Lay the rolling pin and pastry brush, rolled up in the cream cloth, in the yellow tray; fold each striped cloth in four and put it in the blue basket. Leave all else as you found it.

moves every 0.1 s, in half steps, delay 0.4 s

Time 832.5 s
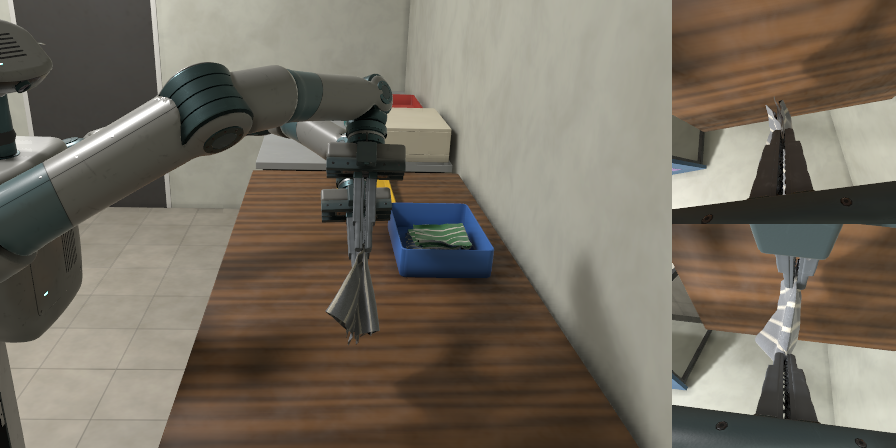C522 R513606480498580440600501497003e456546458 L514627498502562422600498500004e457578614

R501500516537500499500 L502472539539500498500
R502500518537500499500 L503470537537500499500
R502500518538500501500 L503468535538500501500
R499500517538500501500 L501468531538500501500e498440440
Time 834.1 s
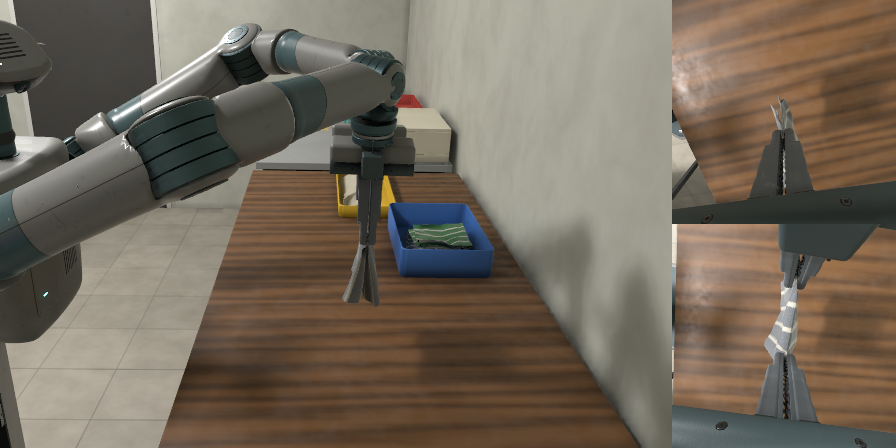C522 R515607492500599514600500498003e457549420 L516609519499599489600501497004e453542584

hold
hold
L498498501
R497498503 L499498503
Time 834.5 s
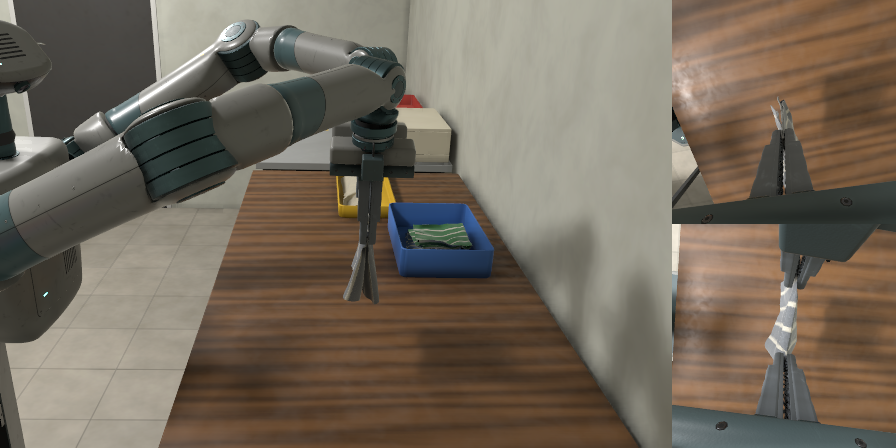C522 R515607492500599515600500498003e457549420 L516608519499600491600500497004e453542583

hold
hold
L496498501
hold
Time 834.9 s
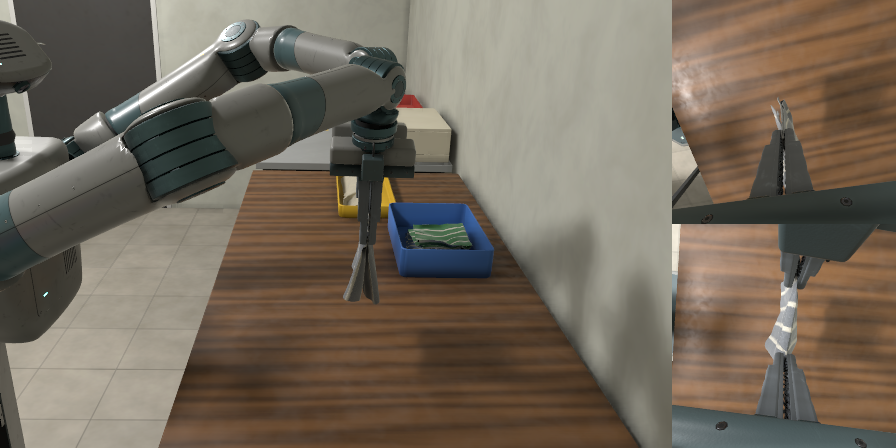C522 R515607492500599515600500498003e457549420 L516608519499600491600500497004e453542583

hold
hold
hold
hold
B501504500
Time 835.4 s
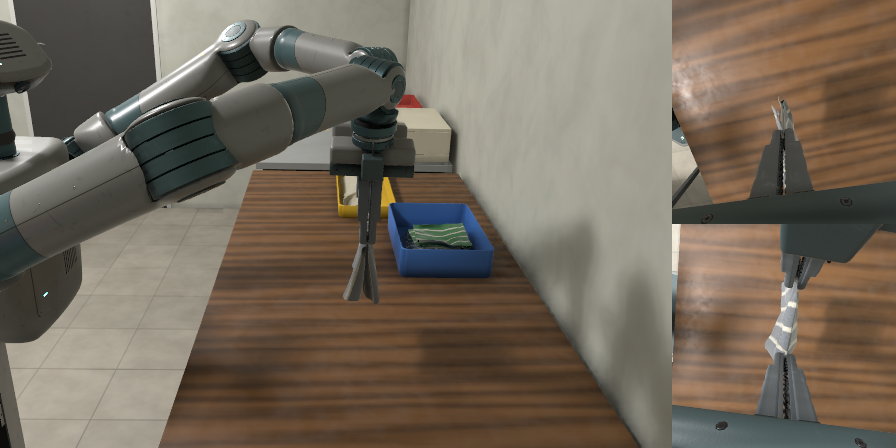C522 R515607492500599515600500498003e457549420 L516608520499600491600500497004e453542584

B503511500
R499500503 B506520499
B509529499
B511537499
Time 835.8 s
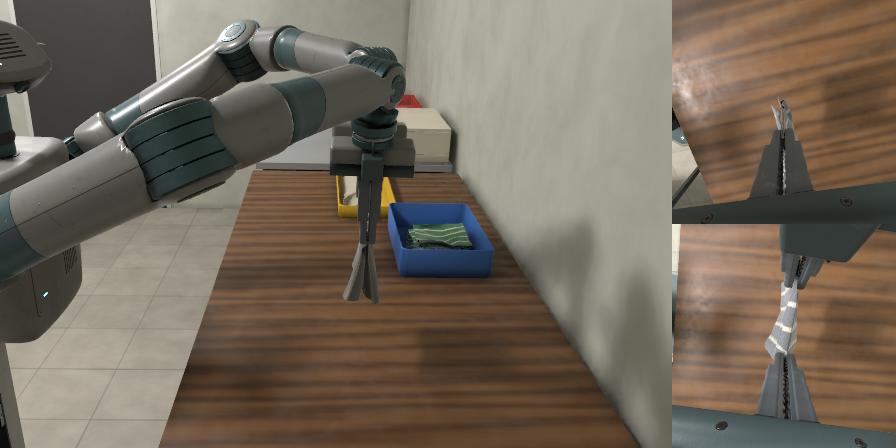C522 R515607492500599515600500498003e457549420 L516608520499600491600500497004e453542584

B513544499
B515550499
B516555499
B518560498
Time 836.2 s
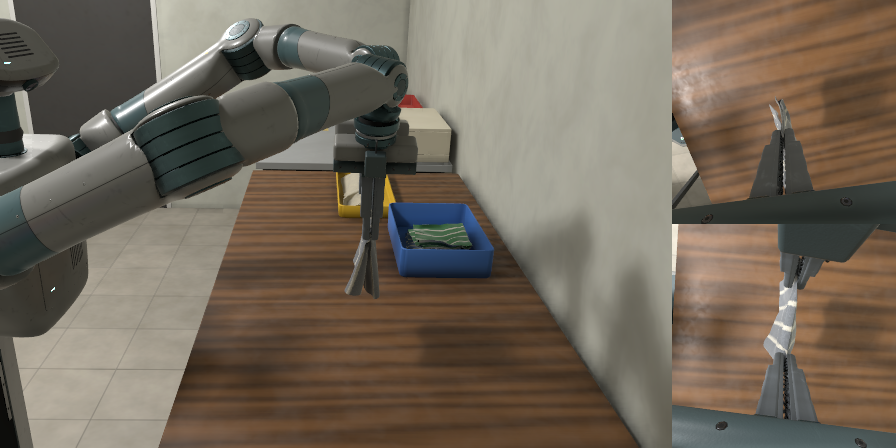C522 R518607500500599516600500497003e460549431 L518608528499600491600500497004e457542595

B519565498
B521568498
B521570499
B521572499
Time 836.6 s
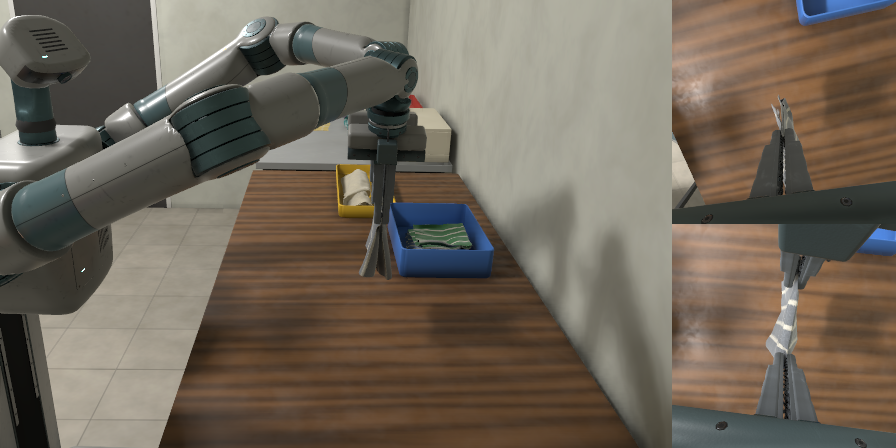C522 R524607521500599515600500497003e467549453 L525608548499600491600500497004e464542616

B521572498
B521571498
B521569498
B520567498
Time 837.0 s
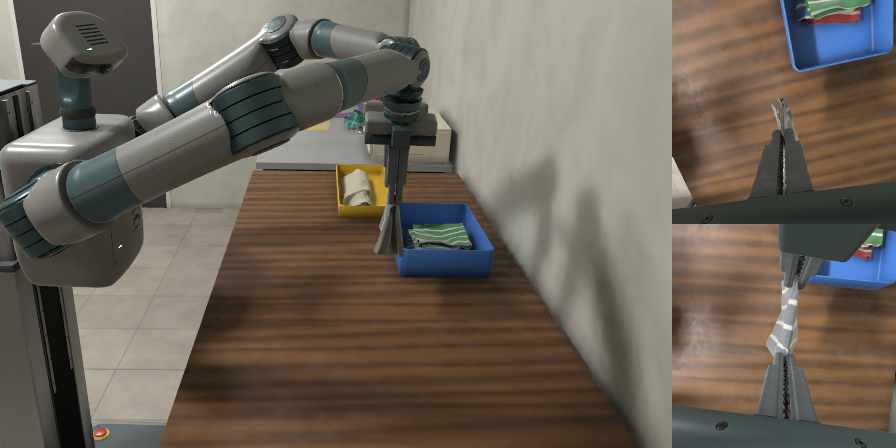C522 R533607549500599515600500497003e475549481 L534608576499600491600500496004e473542644

B519563498
B517558499
B516552499
B514546499
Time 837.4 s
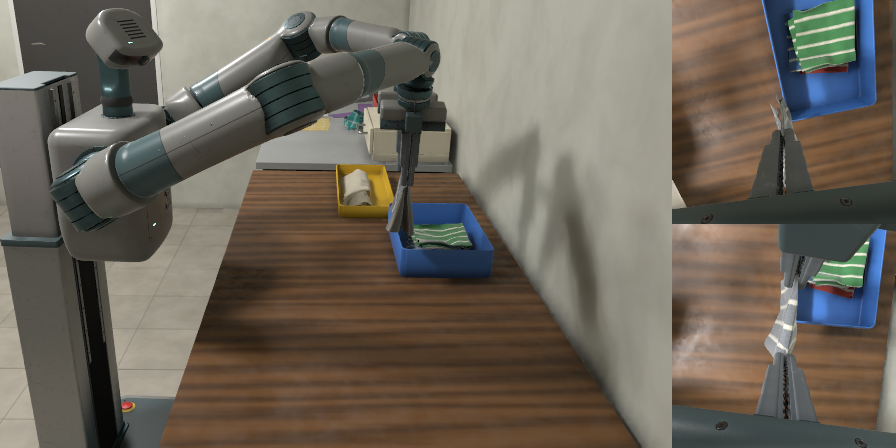C522 R542607577500599515600500496003e484549509 L543608604499600491600500496004e482542672

B512539499
B509531499
B507523500
R496496495502500499500 B504515500
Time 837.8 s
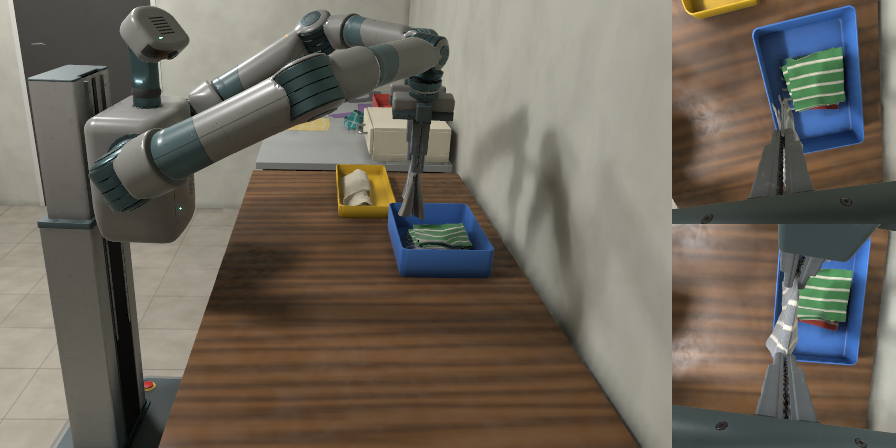C522 R550607600500599515600500496003e490549530 L551608627499600491600500495004e490542694

hold
hold
hold
hold
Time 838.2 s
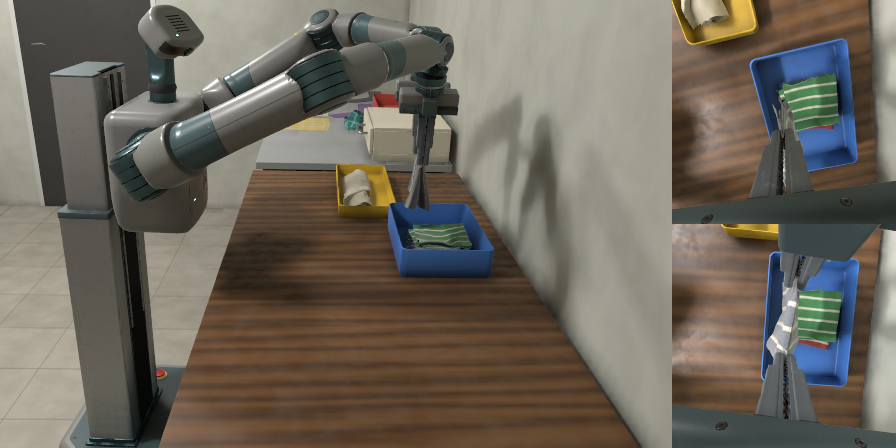C522 R554607611500599515600500495003e494549540 L555608639499600491600500495004e493541704

R499500503
hold
hold
hold
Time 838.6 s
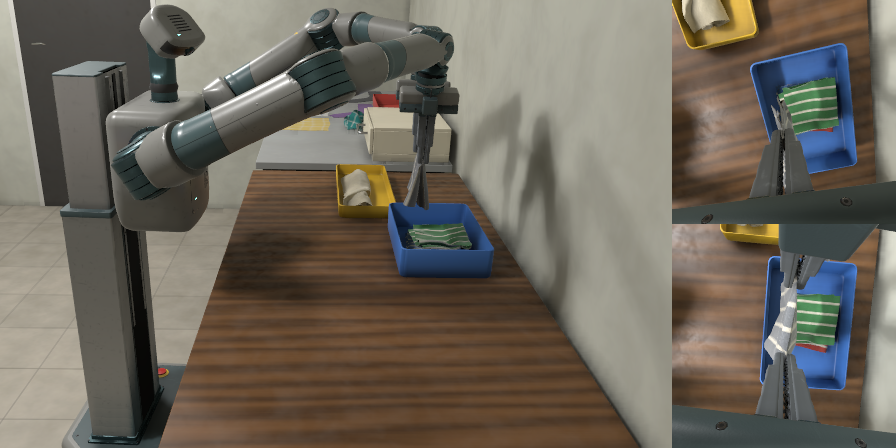C522 R554607611501599516600500495003e494549540 L554608638499600491600500495004e493541704

hold
R496504501 L496504501
R497512503 L497512503
R496524506 L496524508
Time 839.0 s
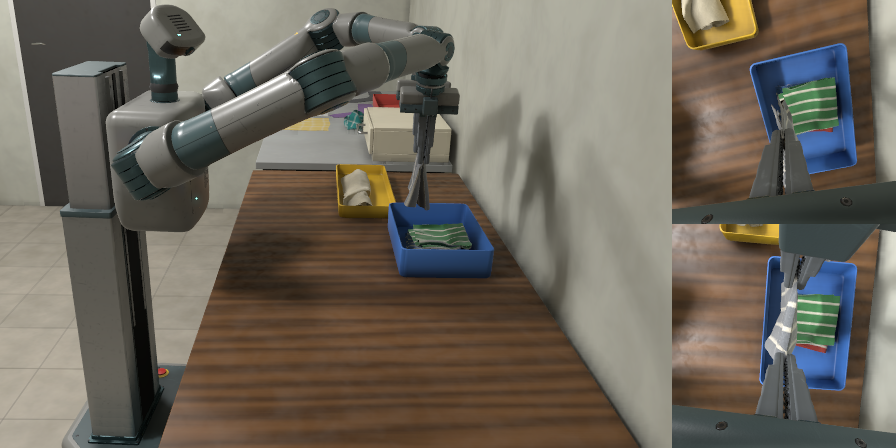C522 R554607612500599516600500495003e494549540 L555608639499600491600500495004e493542704

R496532508 L497532510
R495536510 L497536510
R495536510 L494536508
R495536510 L494536508
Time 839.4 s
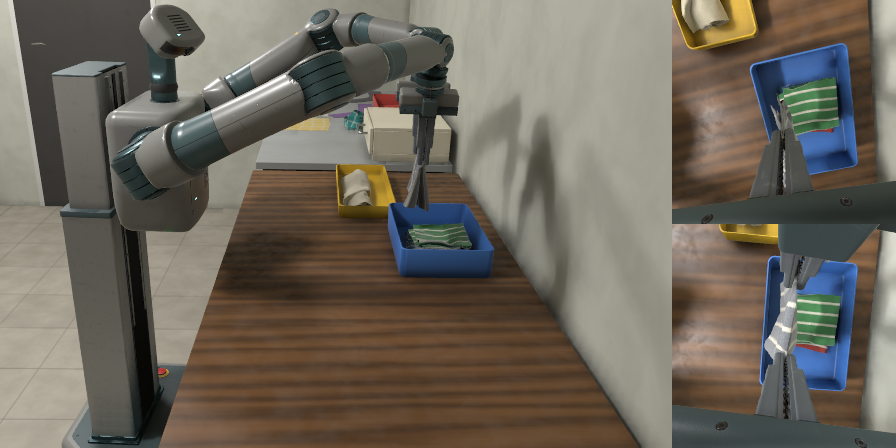C522 R554609612501599516600500495003e494550540 L555610639499600491600500495004e494542705

R494536508 L495536510e507516508
R497536510 L495536510e506514506
R496536508 L495536510
R496538508 L496536508
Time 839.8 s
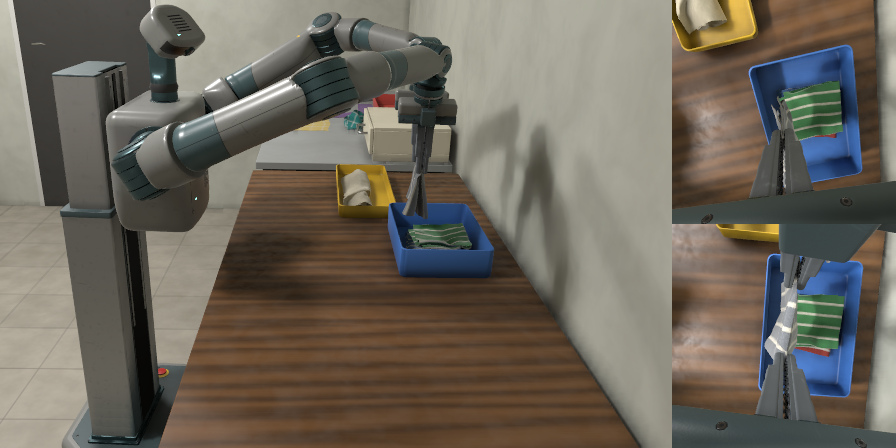C522 R553615614500599516600500495003e495553540 L554616641499600491600500495004e495545708

R496538508 L496538508
R497538505 L497538505
R499536503 L497538503
R503536501 L503536501
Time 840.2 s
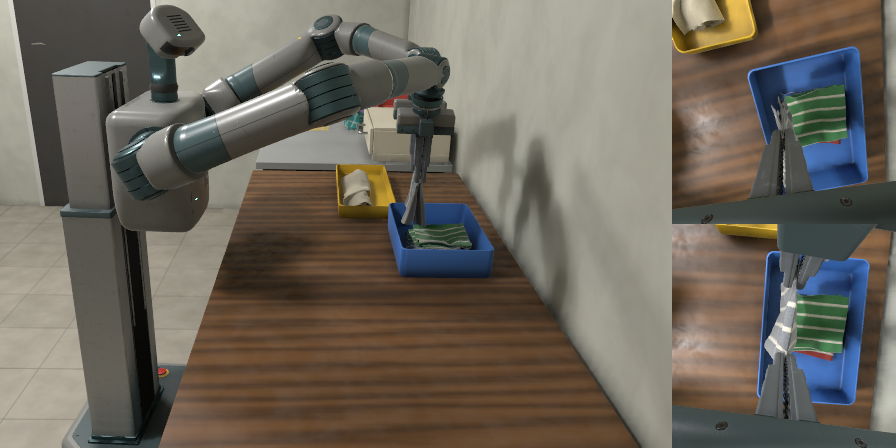C522 R553621615500599516600500495003e497555540 L554623642499600491600500495004e495547710

R508536499 L508532499e513520494
R516532499 L515530499e514520487
R523528499499500498500 L521526499499500498500
R527522499 L525522500
